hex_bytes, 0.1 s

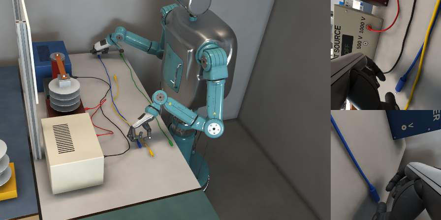R -274 1135 1988, -18 85 50, -94 0 -34, 16, tips 17 25 106, 17 69 108, 7 43 74. L 28 1126 1207, 19 85 -50, 93 0 36, 17, tips 17 -25 106, 17 -69 107, 7 -44 74. Base. Camera 1158, 8 61 79, 99 -13 0

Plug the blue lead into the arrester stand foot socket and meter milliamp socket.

8387FF8468057FF807D4180080080080080080080080080083F7FE85F8027FB80FD30800800800800800800800800800800800800
